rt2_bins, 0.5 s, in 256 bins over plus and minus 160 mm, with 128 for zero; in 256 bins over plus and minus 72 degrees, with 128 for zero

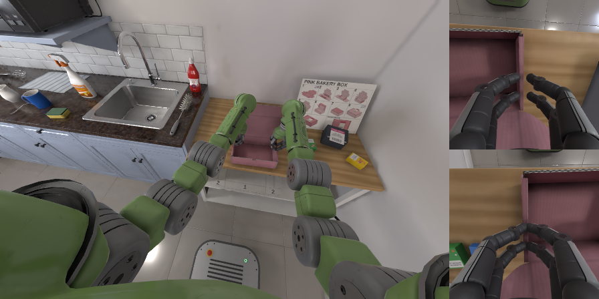R 663 -187 885, 2 -1 -100, -2 100 -1, 0, tips 19 -1 145, 18 10 145, -18 10 145, -18 -4 146. L 650 57 901, 0 15 -99, 0 99 15, 9, tips 18 11 147, 18 -14 147, -18 -15 147, -18 13 147. Base. Camera 106 12 1536, 60 10 -80, 17 -99 0

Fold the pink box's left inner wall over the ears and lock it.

0 128 128 128 128 128 128 255 128 128 128 128 128 128 128 128 128 128 128 128 126 128 122 141 128 128 255 128 125 128 128 135 128 128 136 128 128 124 128 128 128 128
